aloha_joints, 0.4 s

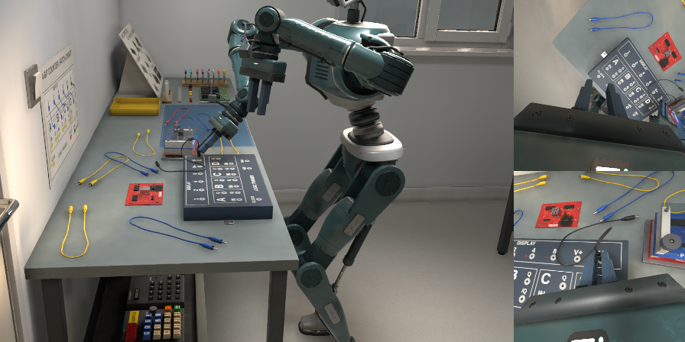R joints 98 -3 -123 95 -137 60 -71, 500 94 79, 68 18 -71, 26 -97 0, 10. L joints 142 82 -120 111 -85 104 -118, 381 431 294, 14 10 -99, 58 -82 -1, 26. Torso joints 383. Base. Camera 552 1696 628, -13 -92 -36, -99 13 4
[2.484, 1.424, -2.092, 1.934, -1.476, 1.813, -2.057, 0.24, 1.705, -0.053, -2.138, 1.665, -2.400, 1.056, -1.243, 0.09, 0.383, 0.000, 0.000, 0.000]

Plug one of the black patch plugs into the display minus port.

[2.483, 1.423, -2.092, 1.933, -1.476, 1.812, -2.058, 0.24, 1.695, -0.057, -2.144, 1.657, -2.408, 1.054, -1.239, 0.00, 0.383, 0.000, 0.000, 0.000]
